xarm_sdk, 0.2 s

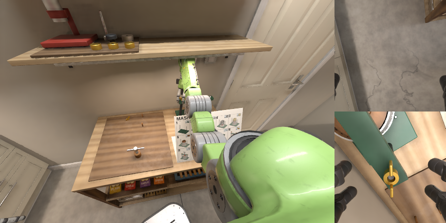R 626 -442 1073, -3 1 -100, -67 74 3, 90, tips 18 -53 147, 18 53 147, -18 53 147, -18 -52 147. L 421 539 956, 27 6 -96, -49 -85 -19, 126, tips 18 74 147, 18 -74 147, -18 -74 147, -18 74 147. Base. Head -28 44. Camera 107 -39 1563, 63 -34 -70, -47 -88 0
right.set_servo_cartesian([626.4, -442.1, 1073.4, 178.5, -0.7, -137.7])
right.set_gripper_position(604)
right.move_thumb(18.3, -52.9, 146.6)
right.move_index(18.4, 52.8, 146.7)
right.move_middle(-18.4, 52.7, 146.6)
right.move_ring(-18.4, -52.4, 146.8)
left.set_servo_cartesian([421.2, 539.1, 956.5, -168.7, -11.4, -32.0])
left.set_gripper_position(850)
left.move_thumb(18.4, 74.0, 146.6)
left.move_index(18.4, -74.1, 146.5)
left.move_middle(-18.4, -74.1, 146.5)
left.move_ring(-18.4, 74.1, 146.5)
base.move(0.0, 0.0, 0.0)
head.move(-28.1, 44.1)

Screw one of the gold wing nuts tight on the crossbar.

right.set_servo_cartesian([625.9, -442.3, 1085.5, 178.5, -0.7, -137.7])
right.set_gripper_position(608)
right.move_thumb(18.3, -52.6, 146.4)
right.move_index(18.4, 53.4, 146.5)
right.move_middle(-18.4, 52.6, 146.5)
right.move_ring(-18.4, -52.1, 146.6)
left.set_servo_cartesian([421.1, 539.2, 956.5, -168.7, -11.4, -32.0])
base.move(0.1, 0.1, 0.0)
head.move(-28.0, 44.1)
